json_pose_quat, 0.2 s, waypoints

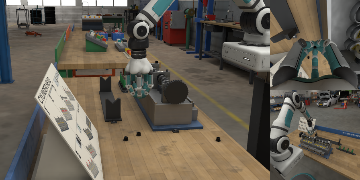R 600 120 116, -5 -1 -100, -41 91 1, 9, tips 0 -12 146, 11 -4 145, 8 10 146, -8 11 146, -12 -4 146. Base. Camera 825 1316 466, -16 -95 -26, -99 17 1
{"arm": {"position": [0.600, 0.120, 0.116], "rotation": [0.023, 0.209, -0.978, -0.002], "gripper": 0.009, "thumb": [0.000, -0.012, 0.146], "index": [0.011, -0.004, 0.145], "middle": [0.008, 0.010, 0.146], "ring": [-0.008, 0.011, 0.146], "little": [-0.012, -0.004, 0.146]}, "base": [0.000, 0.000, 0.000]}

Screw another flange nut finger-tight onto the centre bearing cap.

{"arm": {"position": [0.582, 0.092, 0.155], "rotation": [0.023, 0.318, -0.948, 0.001], "gripper": 0.000, "thumb": [0.000, -0.004, 0.141], "index": [0.000, 0.000, 0.139], "middle": [0.000, 0.000, 0.139], "ring": [0.000, 0.000, 0.139], "little": [0.000, 0.000, 0.138]}}
